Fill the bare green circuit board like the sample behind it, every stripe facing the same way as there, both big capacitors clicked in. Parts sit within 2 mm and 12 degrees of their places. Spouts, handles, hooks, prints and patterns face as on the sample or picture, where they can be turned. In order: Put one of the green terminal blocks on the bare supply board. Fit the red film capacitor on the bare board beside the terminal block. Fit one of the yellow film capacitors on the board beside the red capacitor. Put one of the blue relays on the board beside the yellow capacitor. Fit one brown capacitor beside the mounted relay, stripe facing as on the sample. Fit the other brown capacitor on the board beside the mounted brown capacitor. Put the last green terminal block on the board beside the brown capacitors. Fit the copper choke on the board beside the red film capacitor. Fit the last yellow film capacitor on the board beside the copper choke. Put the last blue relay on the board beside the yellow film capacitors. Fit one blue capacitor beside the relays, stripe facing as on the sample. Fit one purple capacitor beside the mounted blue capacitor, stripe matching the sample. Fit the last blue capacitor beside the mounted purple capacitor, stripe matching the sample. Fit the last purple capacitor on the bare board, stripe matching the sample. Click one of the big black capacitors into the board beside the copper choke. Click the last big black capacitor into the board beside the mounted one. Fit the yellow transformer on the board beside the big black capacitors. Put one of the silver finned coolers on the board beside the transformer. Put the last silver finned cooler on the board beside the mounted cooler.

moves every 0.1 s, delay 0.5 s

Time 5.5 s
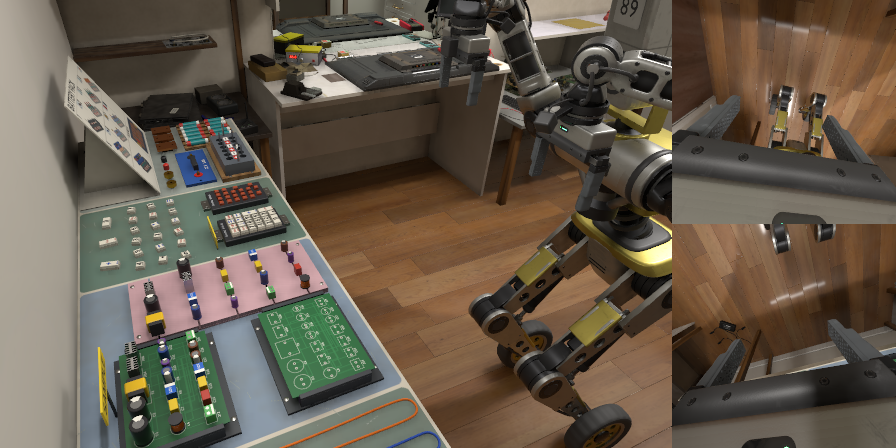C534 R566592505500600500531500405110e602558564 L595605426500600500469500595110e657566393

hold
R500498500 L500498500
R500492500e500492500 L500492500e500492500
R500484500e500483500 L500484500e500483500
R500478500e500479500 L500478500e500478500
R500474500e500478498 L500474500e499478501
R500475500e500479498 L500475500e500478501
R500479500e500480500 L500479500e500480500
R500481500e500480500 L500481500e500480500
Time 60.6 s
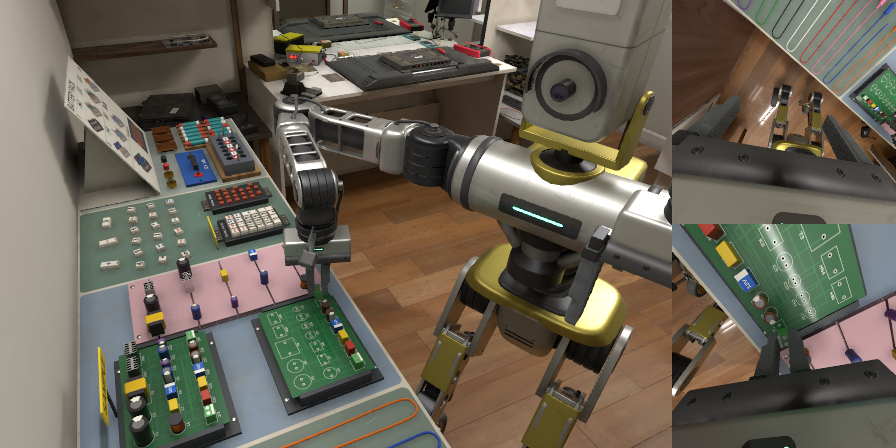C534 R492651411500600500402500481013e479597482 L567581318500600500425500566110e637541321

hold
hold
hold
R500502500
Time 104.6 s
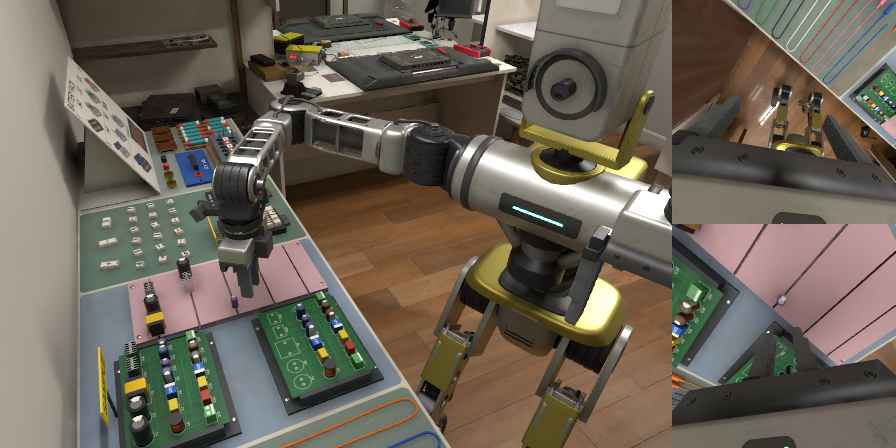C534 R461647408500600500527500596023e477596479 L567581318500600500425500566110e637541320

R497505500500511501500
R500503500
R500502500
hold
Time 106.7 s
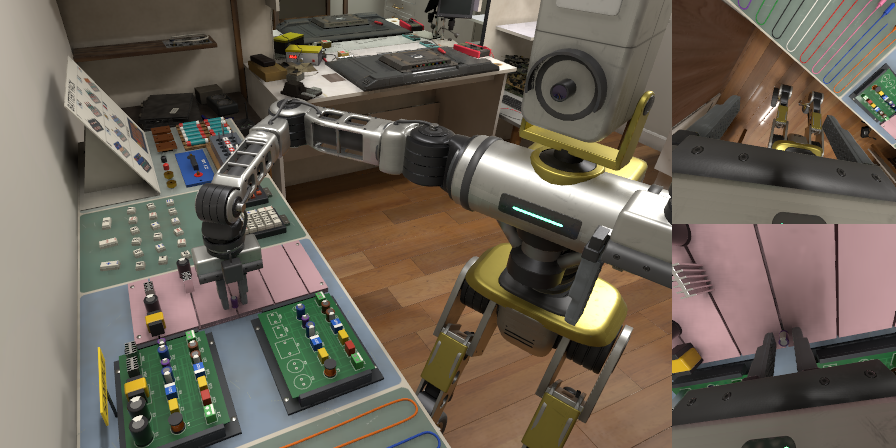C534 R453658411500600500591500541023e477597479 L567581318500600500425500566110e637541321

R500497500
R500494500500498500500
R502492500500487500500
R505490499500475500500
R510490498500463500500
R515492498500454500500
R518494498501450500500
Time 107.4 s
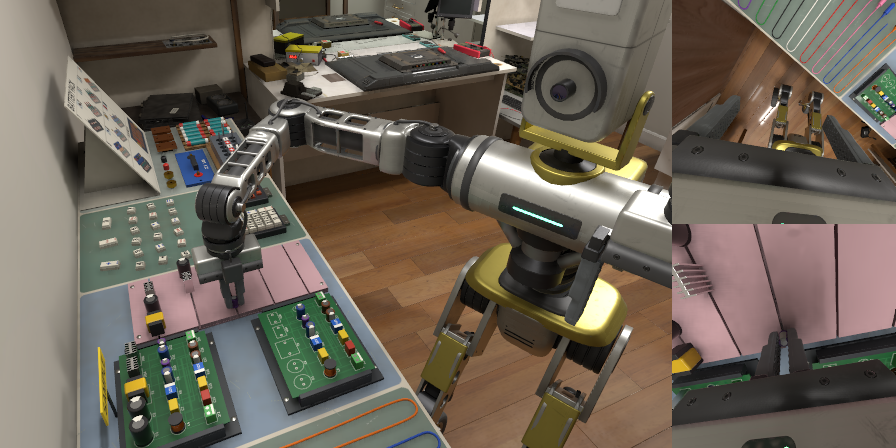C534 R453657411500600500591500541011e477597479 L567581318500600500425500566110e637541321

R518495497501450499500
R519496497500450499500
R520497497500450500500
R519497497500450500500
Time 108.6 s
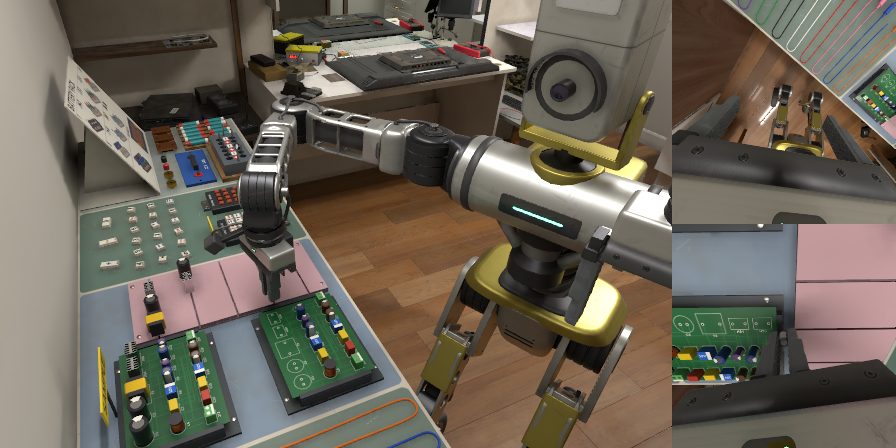C534 R472650408500600500433500574011e478596480 L567581318500600500425500566110e637541321

R505505499500468500500
R502505500500482500500
R501504500
hold
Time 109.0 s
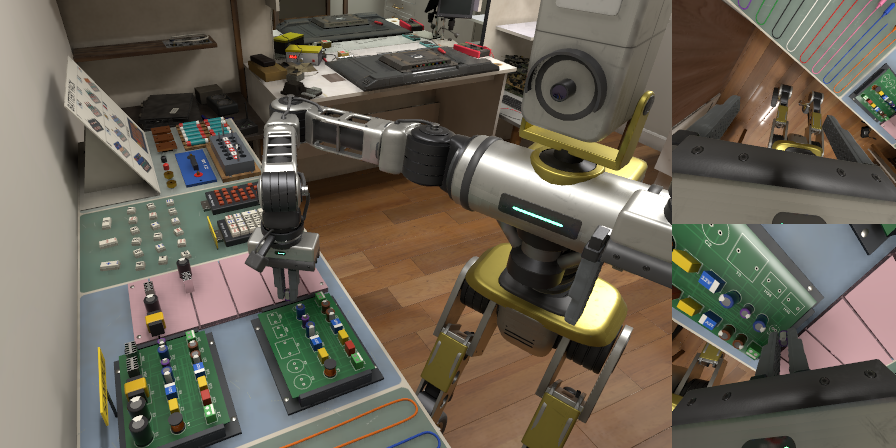C534 R480650407500600500400500507011e477596479 L567581318500600500425500566110e637541321

R500501500
hold
hold
R500502500
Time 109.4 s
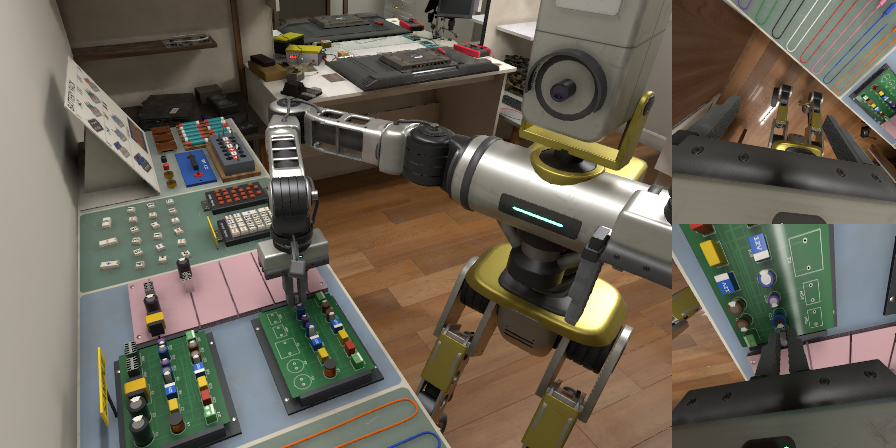C534 R482651407500600500408500460011e477596478 L567581318500600500425500566110e637541321

R500504499
R500506499
R500507500
R500505500
hold
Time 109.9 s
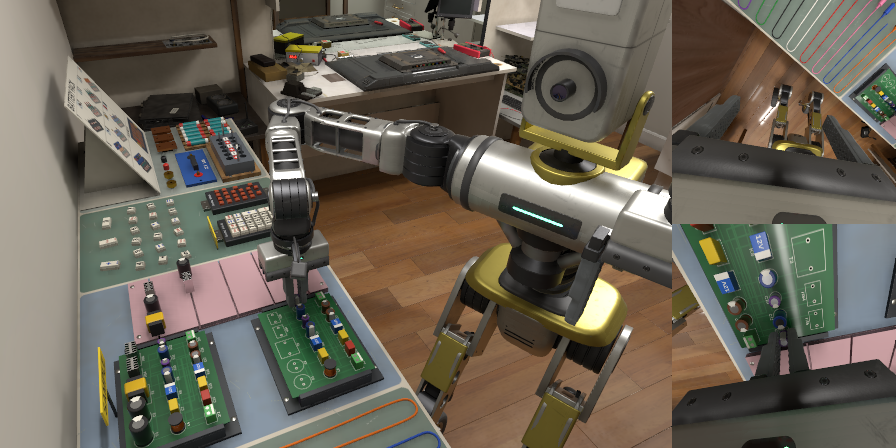C534 R482652407500600500409500459011e477596478 L567581318500600500425500566110e637541321

hold
R500501500500500500510
R500501500500500500509
hold
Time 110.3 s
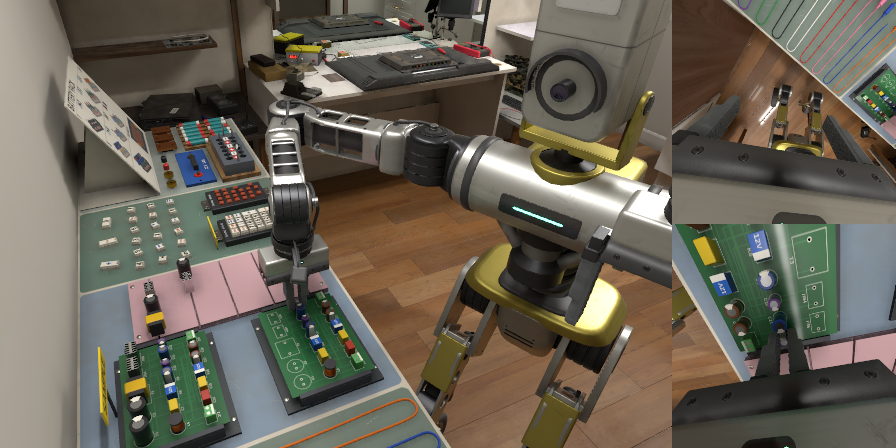C534 R482655406500600500409500459011e476597478 L567581318500600500425500566110e637541321

hold
R500498500
R499488501
R495478502500500500504
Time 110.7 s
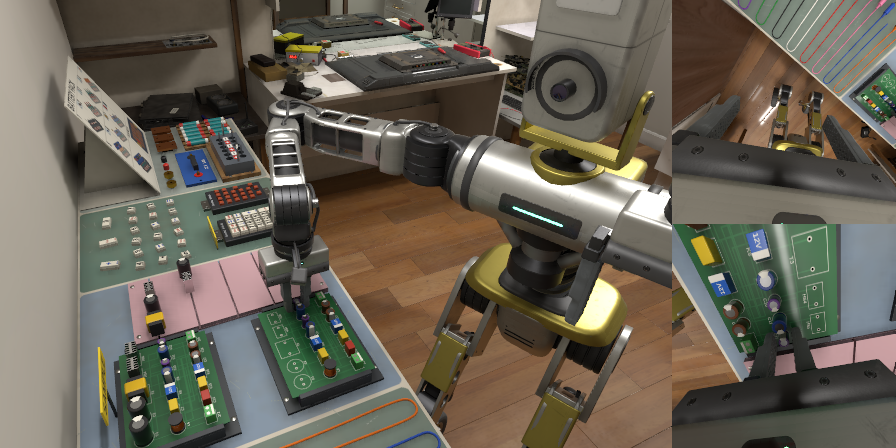C534 R482655406500600500409500459021e476597478 L567581318500600500425500566110e637541321

R482475507
R469477514500500500504
R461484518
R457491520500500500504
R455496520
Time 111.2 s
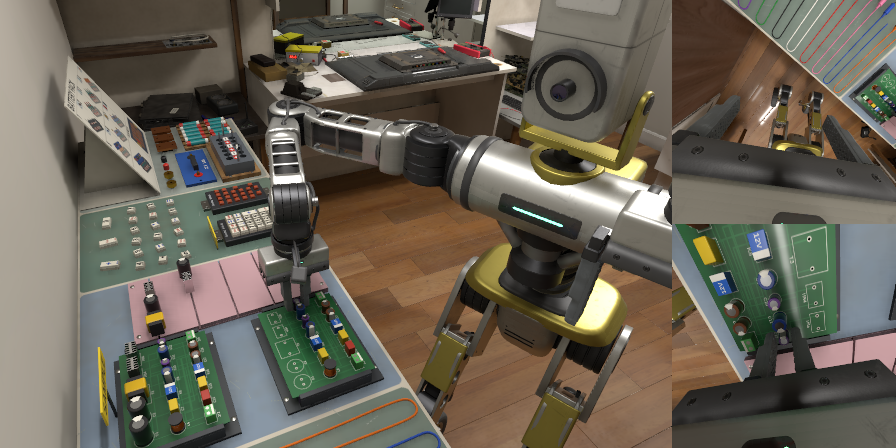C534 R482653407500600500409500460020e477597478 L567581318500600500425500566110e637541321

R455499520500500500505
R456501520
R456501520
R455501520
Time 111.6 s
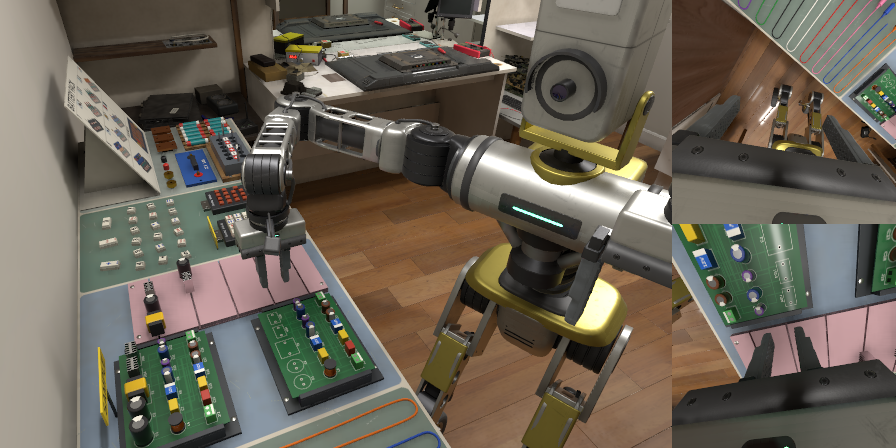C534 R470643412500600500409500460028e479596483 L567581318500600500425500566110e637541321

R456503520
R458506519
R463508516
R475510510e496497493 Le500500500
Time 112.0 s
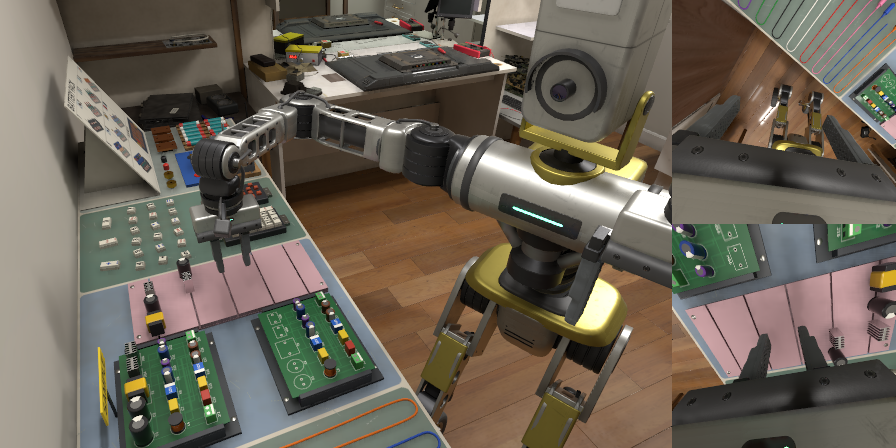C534 R451642421501600500409501460037e481596485 L567581318500600500425500566110e637541321

R488512504
R495508501
hold
R500501500
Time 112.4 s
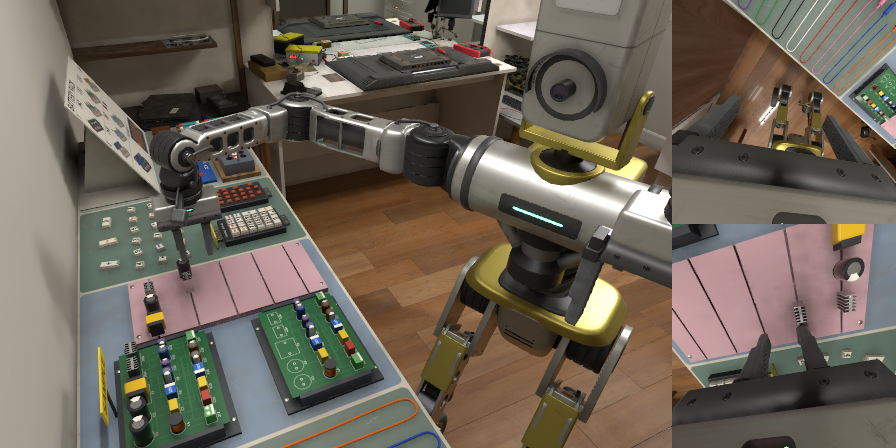C534 R431644430501600500409501460037e479596483 L567581318500600500425500566110e637541321

hold
hold
hold
R500508500
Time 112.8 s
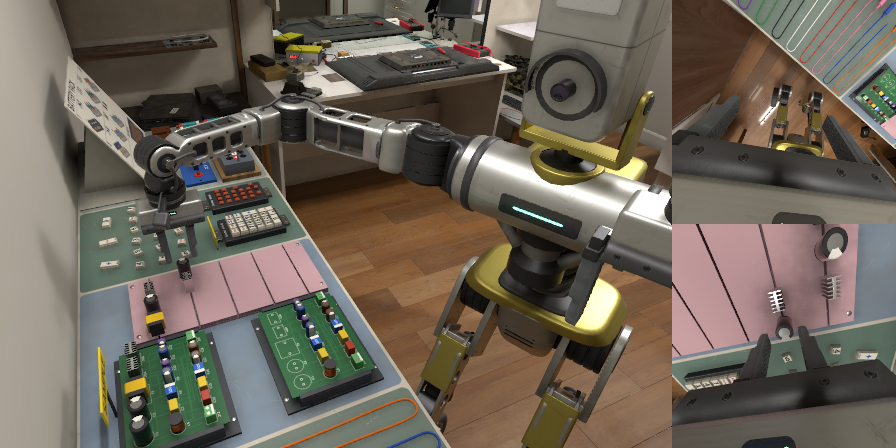C534 R424648433501600500409501459037e478596480 L567581318500600500425500566110e637541321

R500515500
R500515500
R500512500
hold
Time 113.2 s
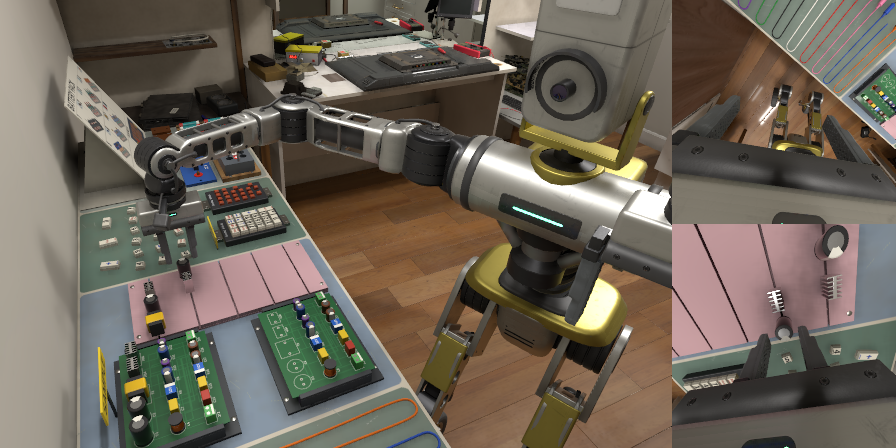C534 R424648433500600500409500459037e478596481 L567581318500600500425500566110e637541321

R500502500
hold
R500500500500500500463
hold
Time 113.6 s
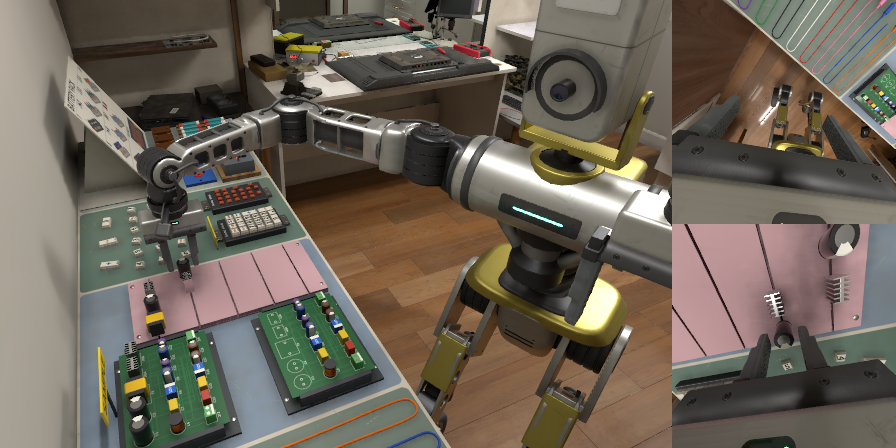C534 R424654433500600500409500460037e478596481 L567581318500600500425500566110e637541321

hold
hold
hold
hold
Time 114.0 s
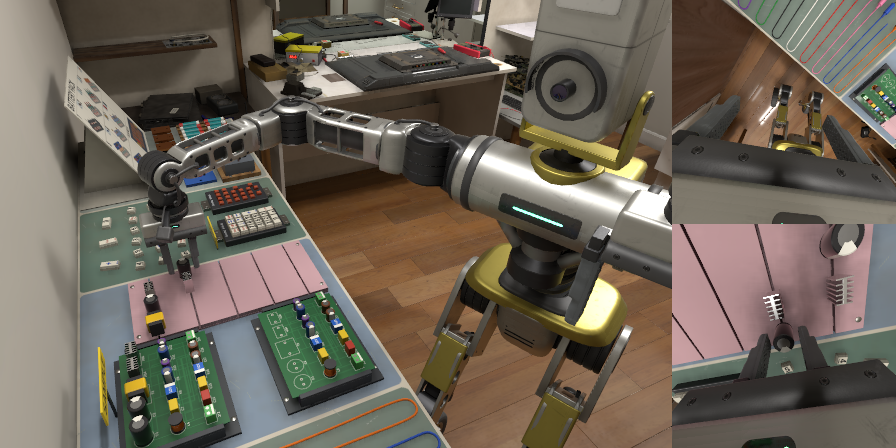C534 R424655433500600500409500460035e478596481 L567581318500600500425500566110e637541321

R501487499
R503473497
R511466489
R520467479
R529477470
R534489464
R536497462
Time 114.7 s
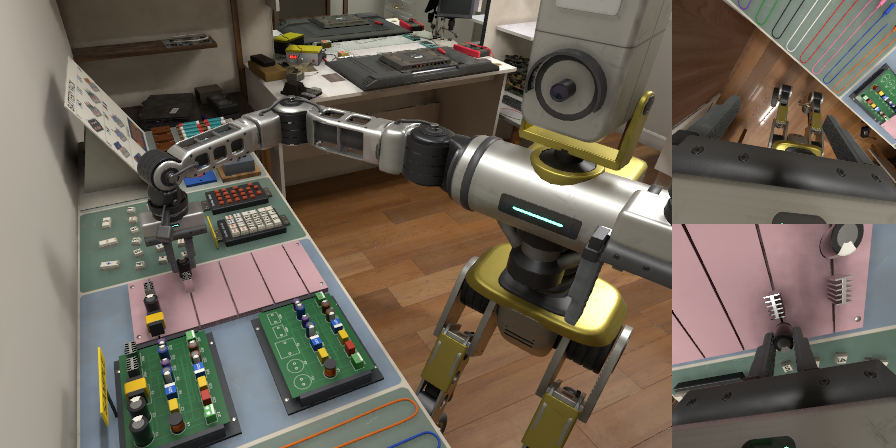C534 R424653432500600500409500460023e478596481 L567581318500600500425500566110e637541321

R537500462
R537502462
R536504462e492495481
R536505462e491494478
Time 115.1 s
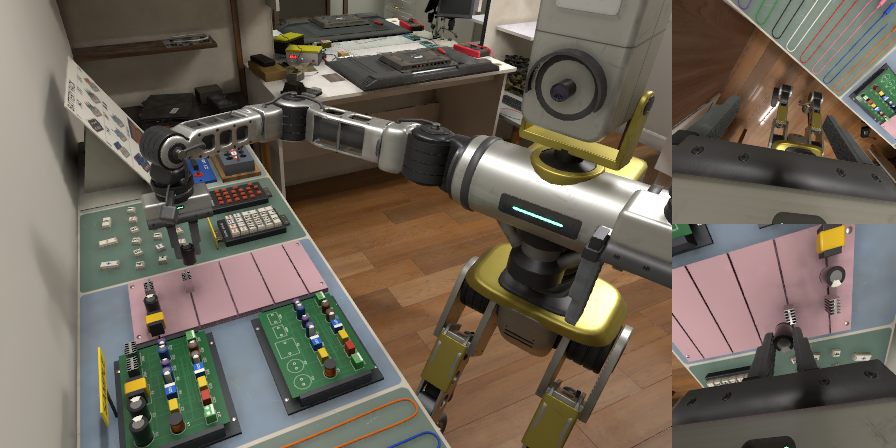C534 R433640424500600500409500460023e477595480 L567581318500600500425500566110e637541321

R536505462e491495475
R536507462
R536506462
R537507463
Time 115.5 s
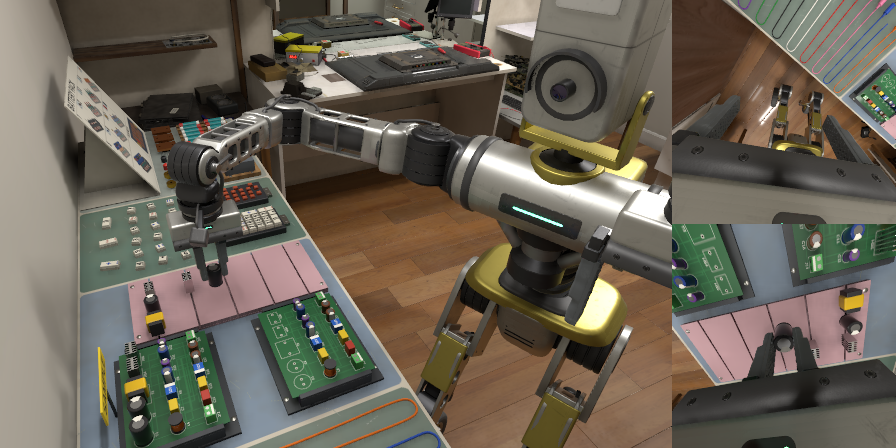C534 R449639407500600500409500460023e474594474 L567581318500600500425500566110e637541321

R536508463
R534509464
R531509467
R522510477
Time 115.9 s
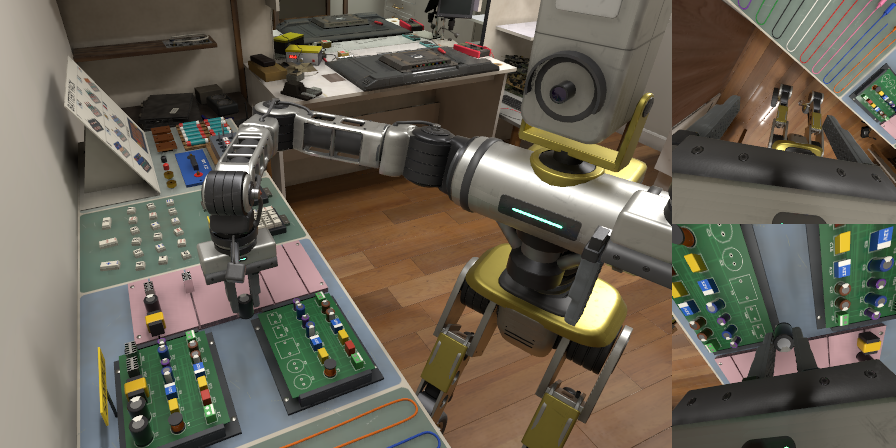C534 R465642390500600500409500460023e470592462 L567581318500600500425500566110e637542321

R512510487
R505507494
R502503498
hold
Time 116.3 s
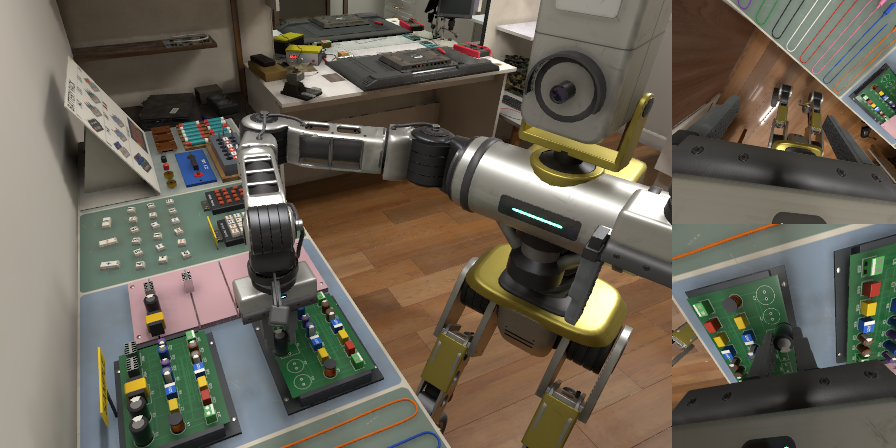C534 R481645374500600500409500460023e468592445 L567581318500600500425500566110e637542321

hold
hold
R500502500
R500503500
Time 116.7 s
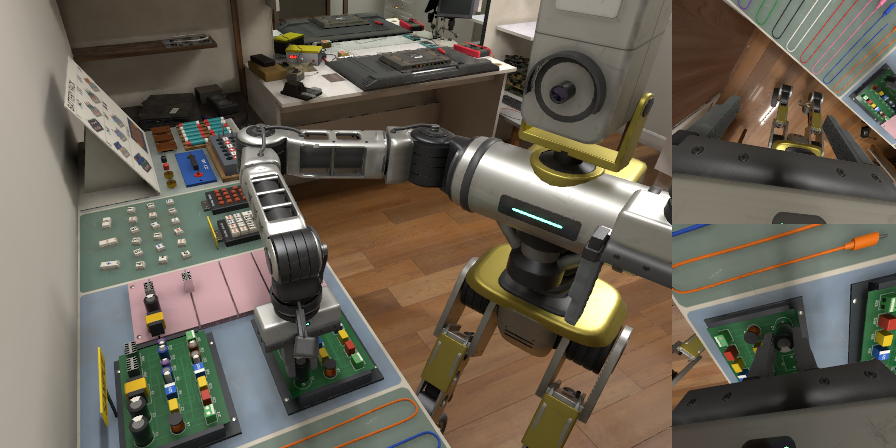C534 R487649367500600500409500460023e468593436 L567581318500600500425500566110e637542321

R500506500
R500507500
R500507500
hold
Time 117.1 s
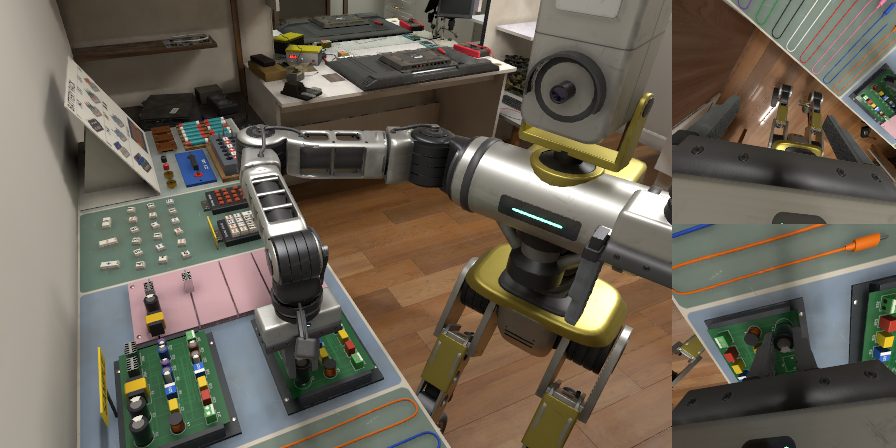C534 R488649367500600500409500460023e468593436 L567581318500600500425500566110e637542321

hold
R500508500
R500511500
R500514500
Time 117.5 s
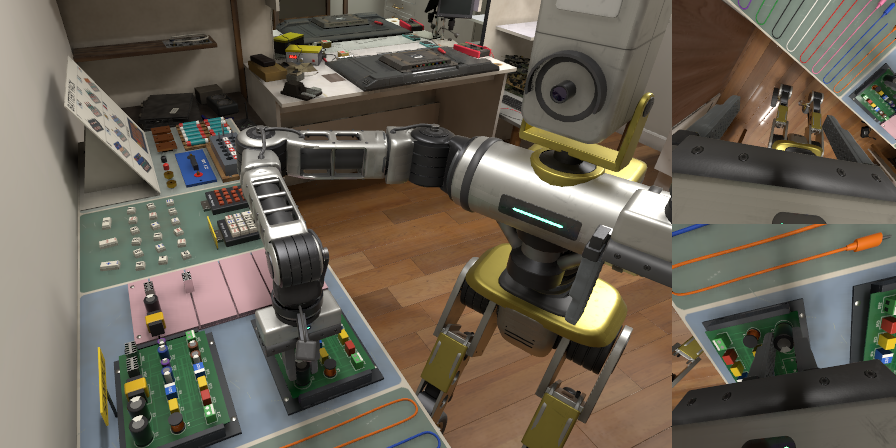C534 R488651367500600500409500460023e468594436 L567581318500600500425500566110e637542321

R500515501
hold
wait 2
R500507500
R500502500
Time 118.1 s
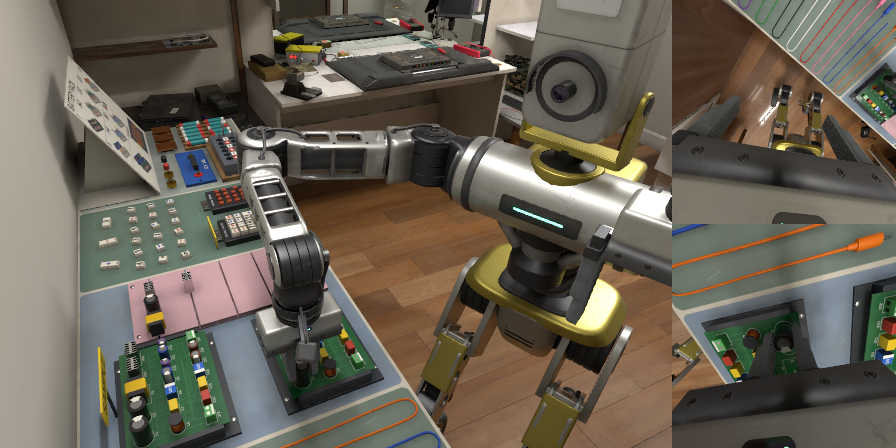C534 R488651367500600500409500460023e468594436 L567581318500600500425500566110e637542321

R500500500
R500499500
hold
hold
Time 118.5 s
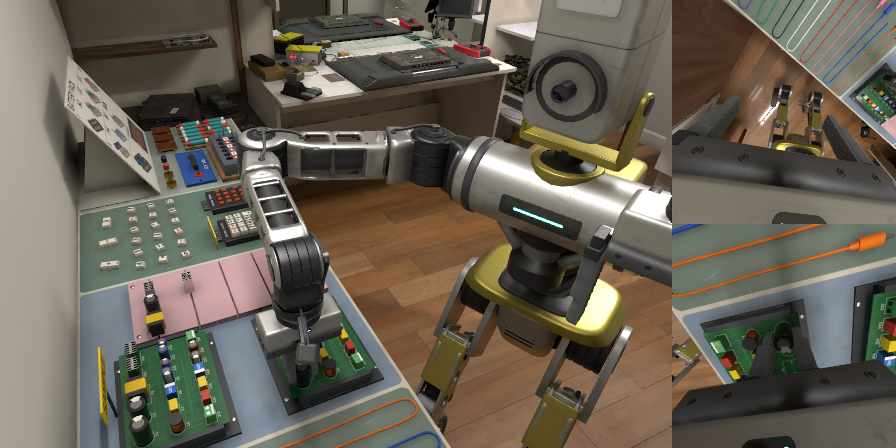C534 R488652367500600500409500460023e468594436 L567581318500600500425500566110e637542321

R500499500500500500510
R500499500500500500509
hold
hold
R499493501
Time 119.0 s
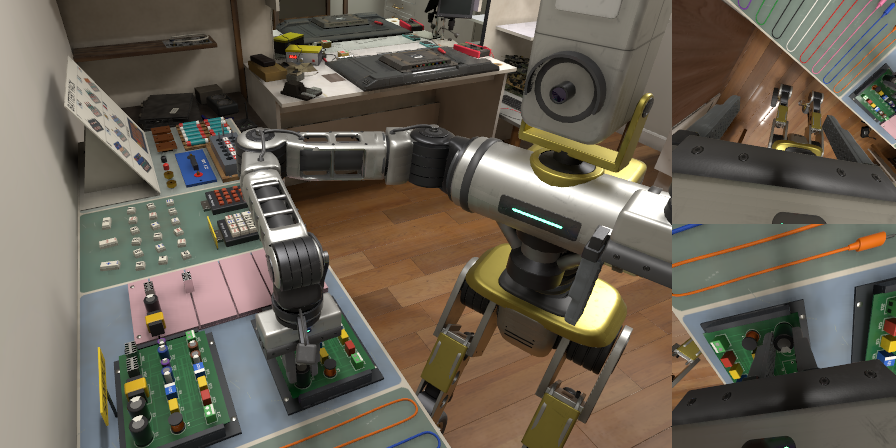C534 R488652367500600500409500459023e468594436 L567581318500600500425500566110e637542321

R499481501
R490473505e500486509
R476472513
R464479521500500500503
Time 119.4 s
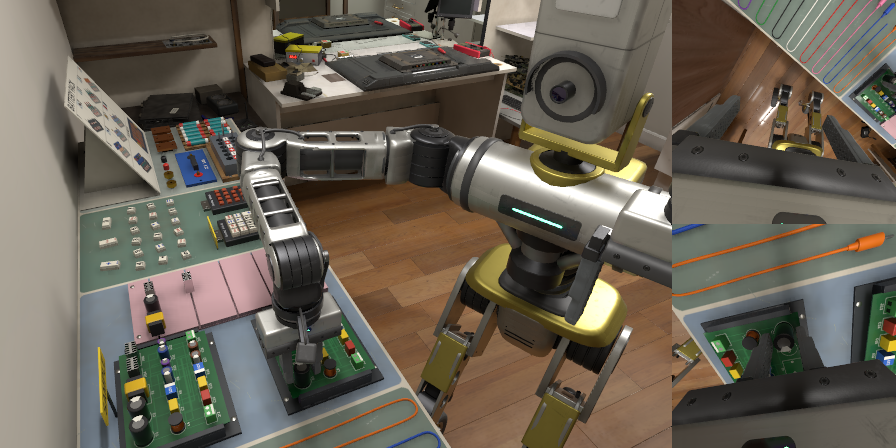C534 R488651367500600500409500460032e468594436 L567581318500600500425500566110e637542321

R457490524
R455498525
R454502525
R454503526
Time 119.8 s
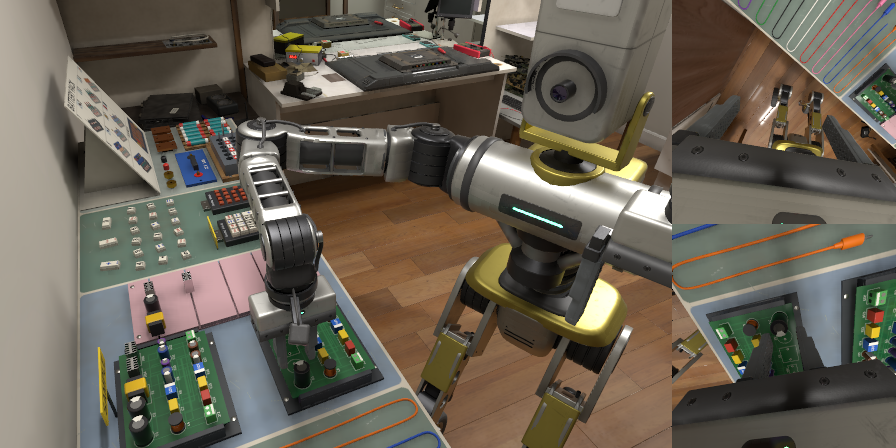C534 R484643368500600500409500459032e468591438 L567580318500600500425500566110e637542321

R455504526
R455505525
R455506525
R455507525e501499505
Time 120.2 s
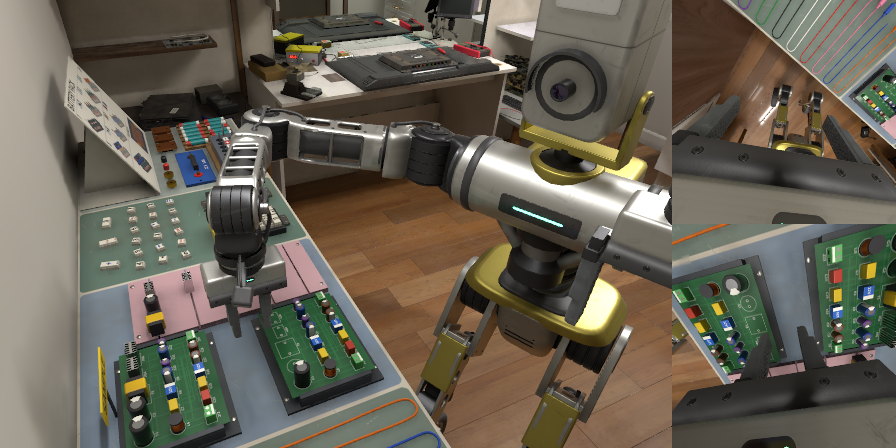C534 R465639379500600500409500460035e468590450 L567581318500600500425500566110e637541321

R454507525
R455508524
R458510524
R467510519
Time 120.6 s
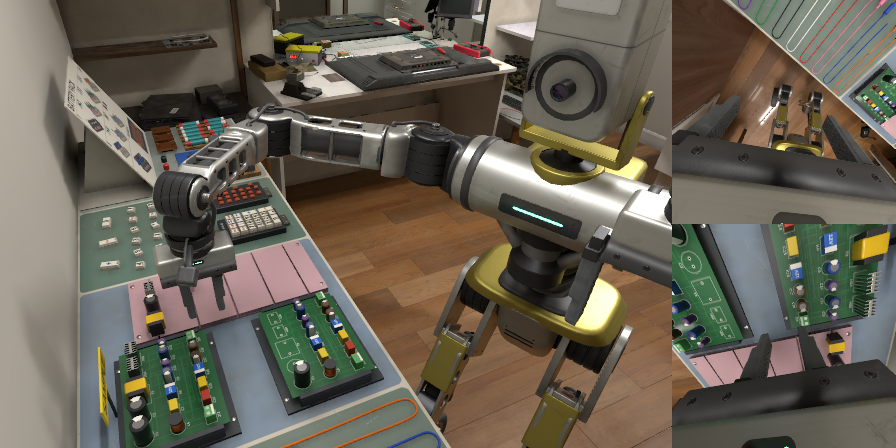C534 R445641390500600500409500460035e469592458 L567581318500600500425500566110e637541321

R479510511
R489509505
R496505502
R499502500
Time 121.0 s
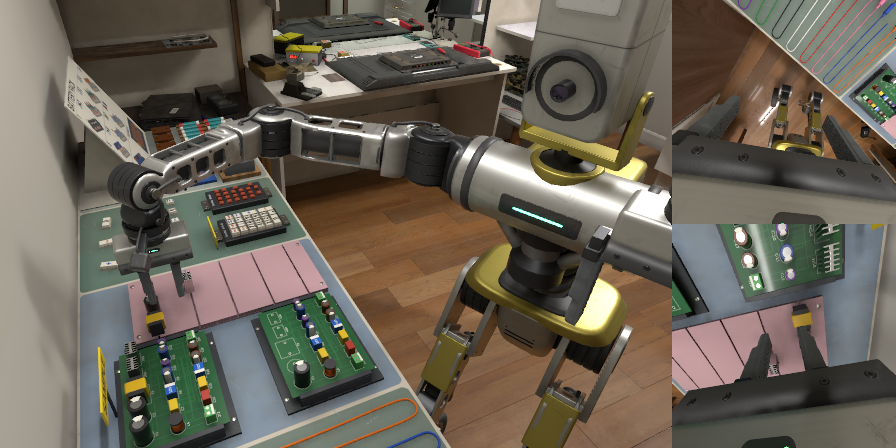C534 R425644401501600500408500460035e469593459 L567581318500600500425500566110e637542321

hold
hold
hold
R500508500
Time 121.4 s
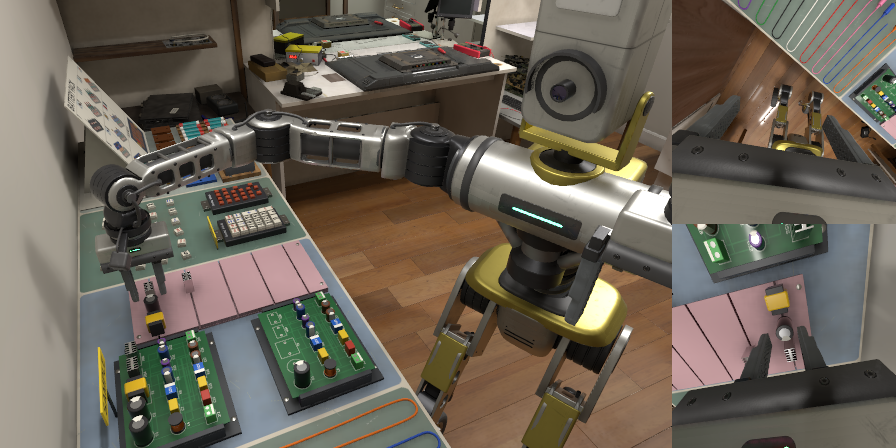C534 R417648406500600500409500460035e469594457 L567581318500600500425500566110e637542321

R500515500
R500516500
R500511500
R500506500
R500502500
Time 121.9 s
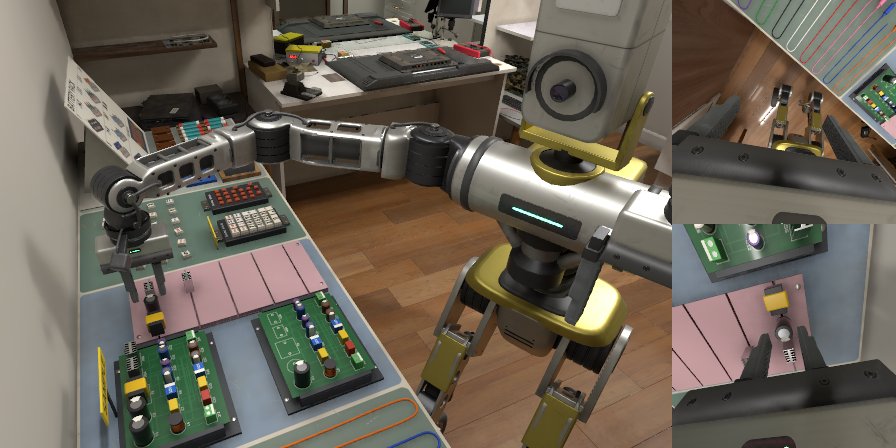C534 R417649406500600500409500460035e469595456 L567581318500600500425500566110e637542321

hold
R500500500500500500465
hold
hold
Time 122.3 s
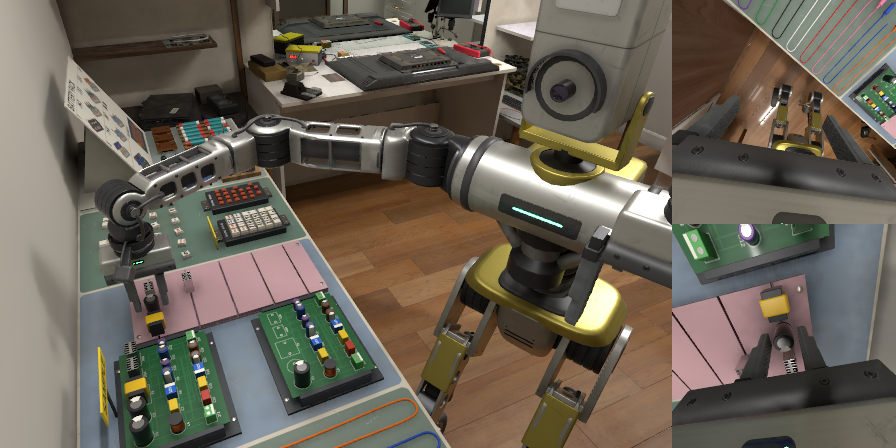C534 R417655406500600500409500460035e469596456 L567581318500600500425500566110e637542321

hold
hold
hold
R501487500
